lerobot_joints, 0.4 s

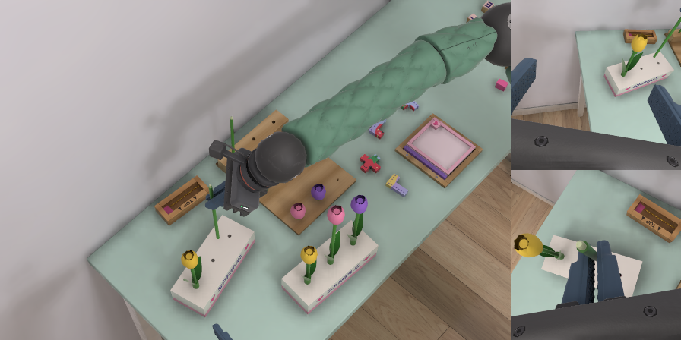R joints 110 3 -91 94 -97 60 45, 696 375 1041, 38 49 -79, 80 -61 1, 5. L joints 3 58 58 138 -101 99 13, 460 578 1105, 86 -6 -50, -11 -99 -7, 110. Torso joints 475. Base. Camera 23 700 2390, 43 -27 -86, -57 -82 -3
{"right_j1.pos": 109.6, "right_j2.pos": 2.9, "right_j3.pos": -90.6, "right_j4.pos": 93.9, "right_j5.pos": -97.3, "right_j6.pos": 60.0, "right_j7.pos": 45.4, "right_grip.pos": 5, "left_j1.pos": 2.8, "left_j2.pos": 57.6, "left_j3.pos": 57.8, "left_j4.pos": 138.4, "left_j5.pos": -100.8, "left_j6.pos": 98.9, "left_j7.pos": 13.4, "left_grip.pos": 100, "t1.pos": 475.2, "forward.pos": 0.0, "left.pos": 0.0, "turn_left.pos": 0.0}

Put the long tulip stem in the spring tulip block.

{"right_j1.pos": 108.9, "right_j2.pos": 0.0, "right_j3.pos": -91.0, "right_j4.pos": 93.7, "right_j5.pos": -99.0, "right_j6.pos": 59.2, "right_j7.pos": 47.3, "right_grip.pos": 0, "left_j1.pos": 2.8, "left_j2.pos": 57.7, "left_j3.pos": 57.7, "left_j4.pos": 138.4, "left_j5.pos": -100.8, "left_j6.pos": 98.8, "left_j7.pos": 13.5, "left_grip.pos": 100, "t1.pos": 475.1, "forward.pos": -0.1, "left.pos": 0.0, "turn_left.pos": 0.0}
